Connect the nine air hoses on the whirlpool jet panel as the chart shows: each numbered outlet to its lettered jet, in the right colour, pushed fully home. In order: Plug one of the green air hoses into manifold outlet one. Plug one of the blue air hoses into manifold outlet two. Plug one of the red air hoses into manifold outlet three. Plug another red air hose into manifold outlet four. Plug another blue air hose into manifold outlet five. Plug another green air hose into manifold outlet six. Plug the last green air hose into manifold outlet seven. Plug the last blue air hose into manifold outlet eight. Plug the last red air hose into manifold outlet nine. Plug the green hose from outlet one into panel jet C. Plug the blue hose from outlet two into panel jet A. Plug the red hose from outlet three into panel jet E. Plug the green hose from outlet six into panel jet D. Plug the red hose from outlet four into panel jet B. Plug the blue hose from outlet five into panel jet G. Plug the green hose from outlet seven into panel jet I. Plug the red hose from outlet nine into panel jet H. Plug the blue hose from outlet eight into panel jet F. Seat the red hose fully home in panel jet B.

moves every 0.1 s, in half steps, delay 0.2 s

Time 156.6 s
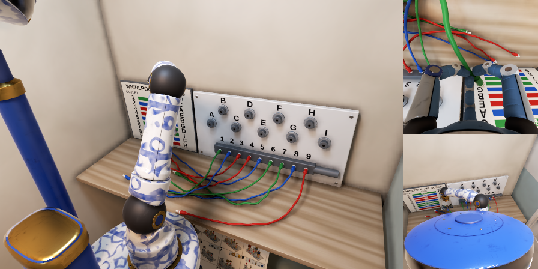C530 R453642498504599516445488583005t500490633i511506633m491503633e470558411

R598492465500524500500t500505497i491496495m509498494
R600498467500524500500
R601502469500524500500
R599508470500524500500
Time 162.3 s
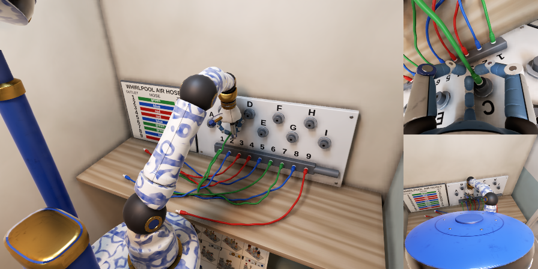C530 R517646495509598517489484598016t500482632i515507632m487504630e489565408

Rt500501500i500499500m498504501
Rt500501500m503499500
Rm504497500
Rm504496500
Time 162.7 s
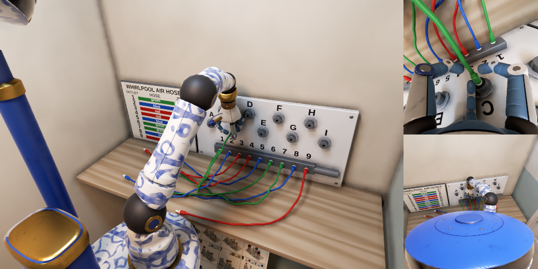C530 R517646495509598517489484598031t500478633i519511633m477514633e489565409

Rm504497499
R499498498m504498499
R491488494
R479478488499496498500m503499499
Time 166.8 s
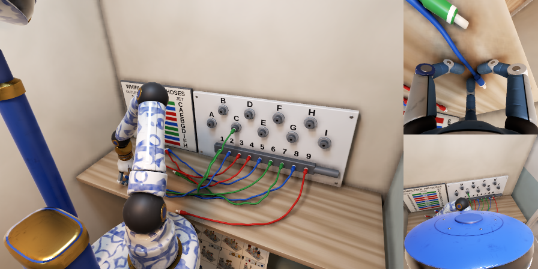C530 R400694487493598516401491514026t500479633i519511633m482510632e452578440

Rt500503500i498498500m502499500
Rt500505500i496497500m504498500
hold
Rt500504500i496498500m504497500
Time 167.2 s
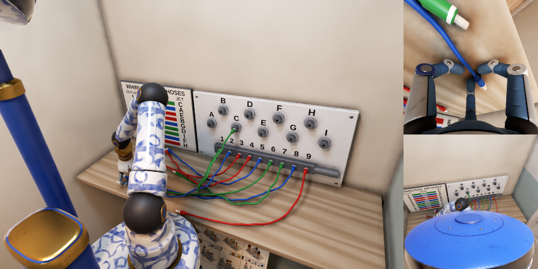C530 R400695487493598516401491514025t500480632i518511632m482510632e452578440

Rt500503500i496498500m504497500
Rt500504500i496498500m504497500
Rt500504500i496498500m504498500
Rt500504500i496497500m505498500
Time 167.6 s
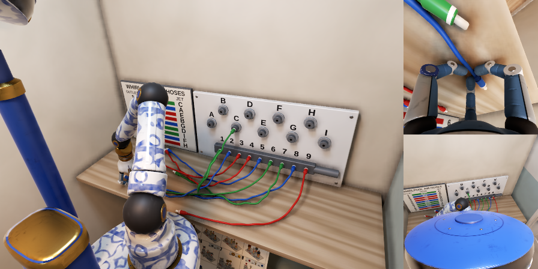C530 R400695487493598516401491514014t500485632i513508632m487507633e452578440

Rt500505500i496497500m505498500
Rt500503499i499499499m506497499
Rt500502499i498498499m503499498
Rt500506496i492495495m508496494
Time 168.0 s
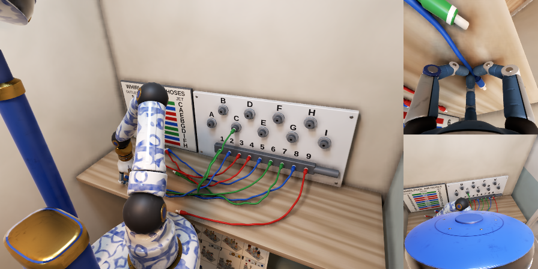C530 R400695487493598516401491514009t500488634i512507634m490506634e452578440

Rt500509494i487492491m512493490
R500502500t500511492i484491488m515491487
hold
hold
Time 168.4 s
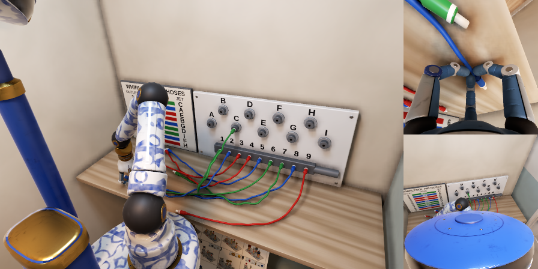C530 R400695487493598516401491514006t500490633i512506633m491505634e452578440

hold
R500484500t500510493i484492488m515492488
R503464500500502500500
R513440501500512500500t500509494i486493490m514494490
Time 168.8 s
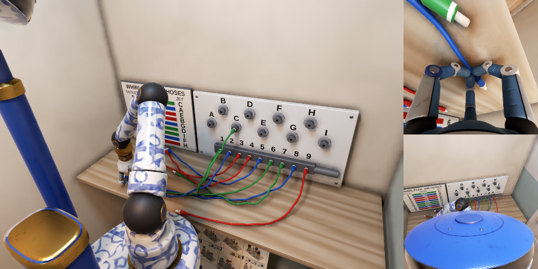C530 R400695487493598516401491514005t500491632i512506633m491504633e452578440

R521422502498522501500t500505496i490495493m510496493e523462464
R536414501497530500500i490495494m509497494e529458454
R554414503497536500500t500506496i489494493m510496493
R568424502498538501500t500507495i487494492m512495492
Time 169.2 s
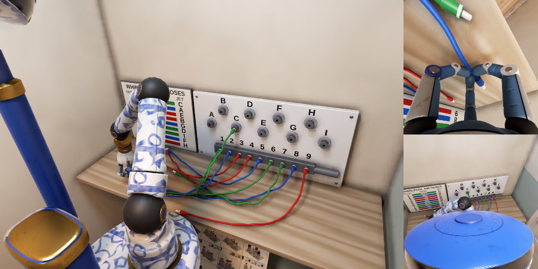C530 R402682487494598517403491523005t500491632i511506633m491503633e455571434

R580434504498538501500t500508494i486493490m513494490
R588444505498538501500t500509493i485492489m514494489
R591450506498538501500t500510492i483491487m515493487
R594456506498538501500
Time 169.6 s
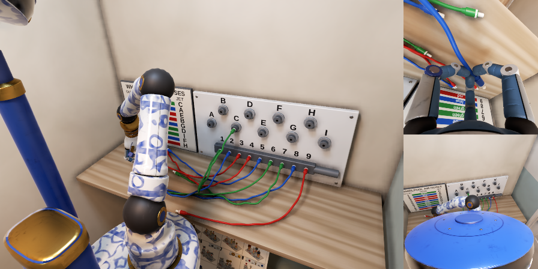C530 R417665488498599517414490549005t500490633i512506633m492503633e461562421

R596460506498538501500
R599464507498538501500t500509494i486493490m514494490
R600468509500538500500t500510493i484492489m515494489
R600470509501538502500t500507495i488494492m511496492
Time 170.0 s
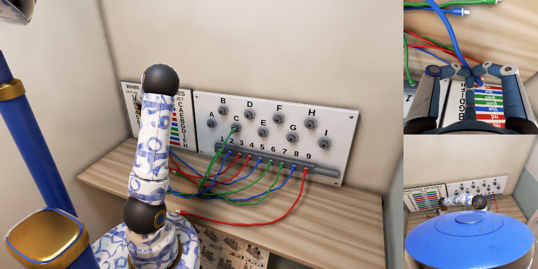C530 R438655489501599516432489572004t500491632i511505633m491502632e465557411

R599472510501538502500t500506496i490495493m510497494
R598476513502538499500t500505497i491496495m508498495e524502495
R599482517502538499500
R593490522503538500500
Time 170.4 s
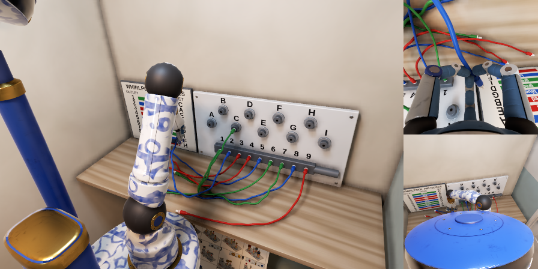C530 R461648491504599516456488589004t500491633i512505633m491502633e469555406

R576496526503534500500i490495493m509497494
R550502525502526499500t500506495i488494492m511497493
R527508520502516499500t500505496i490495493m509497494
R511506512502508499500i490496495m508498495
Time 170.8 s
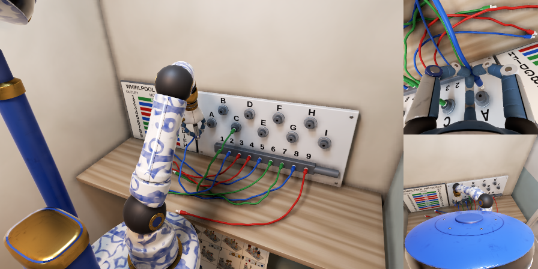C530 R481645496508598515483486598005t500491633i512506633m491502633e475558409

hold
Ri490496494
hold
hold
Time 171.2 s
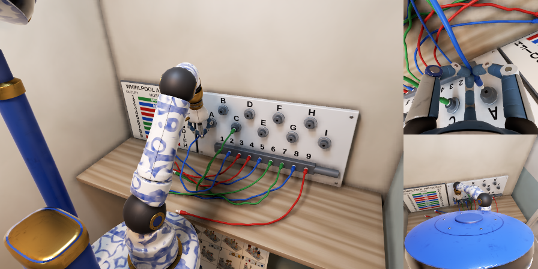C530 R485647499509598515491485598004t500491633i512506634m492502633e476560411

R505498506498498501500
R508496511497496502500
R511496515497494502500
R508496514498494501500
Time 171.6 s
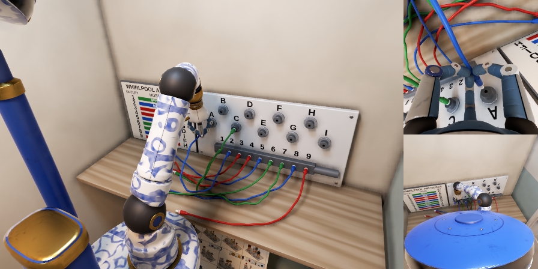C530 R485646499509598515490485598004t500491633i512506633m492502633e476560412

R508496514
R509500516
R509500516
R508498514500500500500
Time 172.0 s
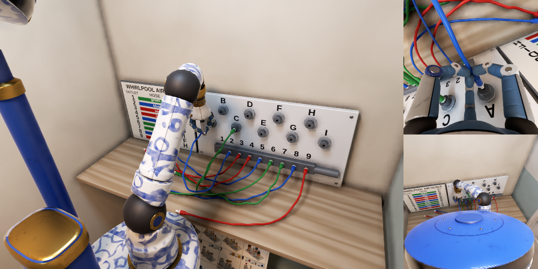C530 R487645502507599514487487598004t500491633i512506633m492502633e478563415

hold
R504500505t500506496i489495493m510497494
Rt500507495i487494492m511497493
Rt500509494i486494490m512496491
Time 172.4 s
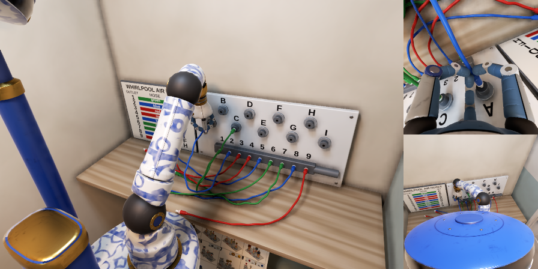C530 R488645504507599514487487598005t500490633i512505633m492502633e479565417

R502500503t500511492i482492487m515494488
R507500512t500517486i476489478m522491479
R512500523t500519484i473487474m524490475
R515500531m523490476
R516502533
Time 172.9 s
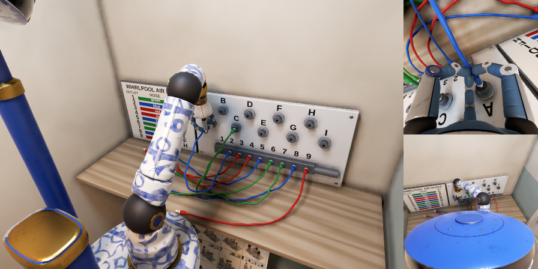C530 R488646505507599514487487598003t500491632i512504633m493500632e480565418

R519502533
R518502531
R514502529
R512502523
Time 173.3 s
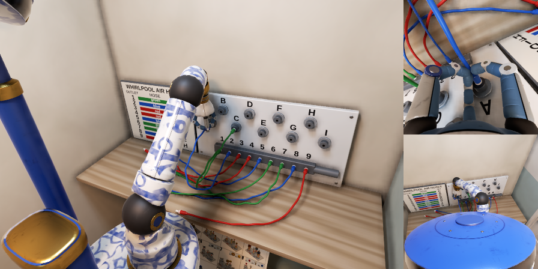C530 R490646509507599513487488598003t500490632i513501632m494497631e481569422

R504502509
R499502496i472492476
R499502496500500500500
hold
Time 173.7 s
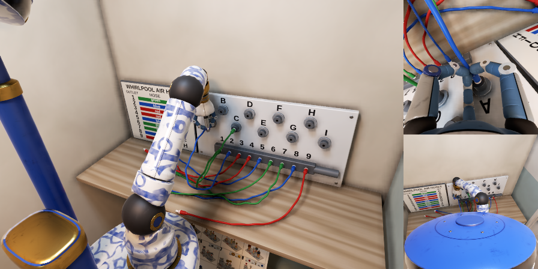C530 R490645509507599514487488598004t500489632i513500632m494497631e480568421

hold
Rt500519485i473490476m522491477
Rt500512490i479494484m515495485
Rt500499497i494502494m500503495
Rt500490500i504508500m488510501
Rt500488501i506510500m486511502
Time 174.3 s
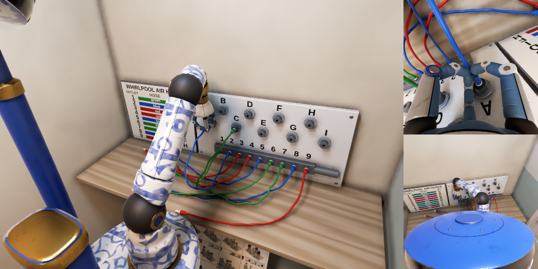C530 R490646508507599514486488598003t500490632i512501633m494498632e480567420

Rt500489501i506510501m486512503
Rt500496501i504504501m490510503
Rm498504501
Rt500502500i500499500m502500500
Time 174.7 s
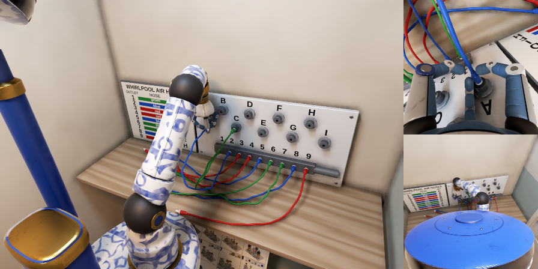C530 R490646508507599514487487598025t500479632i517510632m482508632e480567420

hold
hold
Rm502499500
R495492496m502499500
R488480494500498500500m503499500
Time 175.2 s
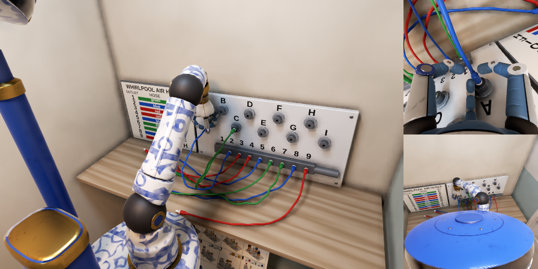C530 R490646508507599514487488598027t500479633i519511632m480511633e480567420

R466474495500490500500
R436476504499480498500
R411492520499470498500m500500499
R395510537499464498500m499500500
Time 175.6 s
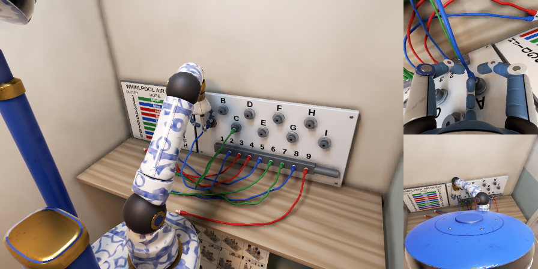C530 R485642508507599514481488597026t500479633i519511632m483510633e478565419

R391526547499464498500e478532551
R392534552499464498500e475542558
R393540553502462499500e466546559
R393542553502462499500e459550559
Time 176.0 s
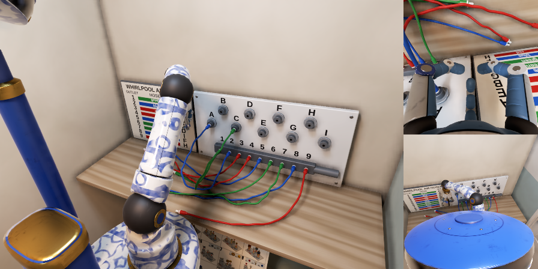C530 R462645516505599514456489589026t500479633i519511632m482510633e473569426

R393544553502464499500e453558561
R396548554503464498500
R400550553503462498500
R401554555503462498500
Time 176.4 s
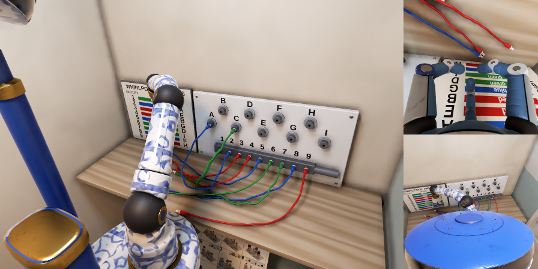C530 R441653526502599515435490576026t500479633i519511632m482510633e464581440

R411560550503464498500
R426560541504464499500
R448552528504468499500
R475540516504478499500
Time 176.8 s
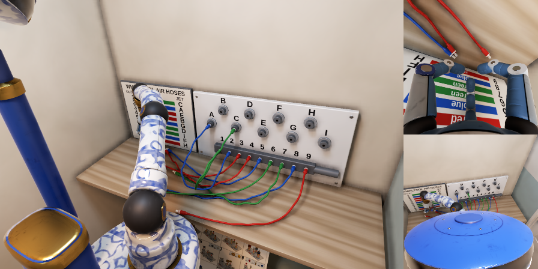C530 R417667539500599515415492552026t500479633i519511632m482510633e448599452

R493522508504490499500
R498508501502496499500
hold
hold
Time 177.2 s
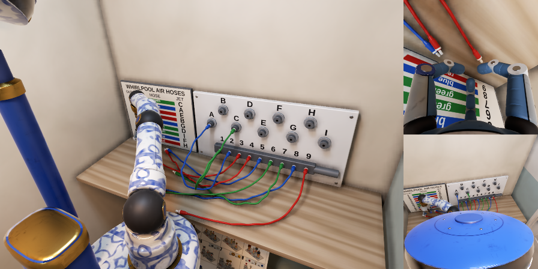C530 R412674542498599517408491539026t500479633i519511632m482510633e441608455

R501500502
hold
hold
R504512495500498500500
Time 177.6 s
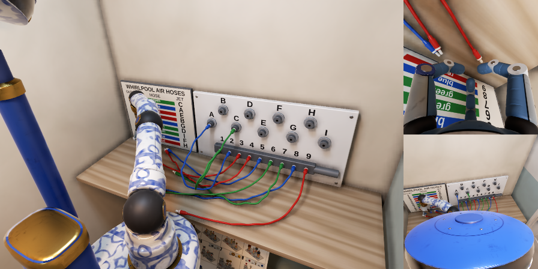C530 R412675542498599517408492539026t500479633i519511632m482510633e441609455

R505528489500494500500
R505548486500492500500
R506564488500492500500
R504566492
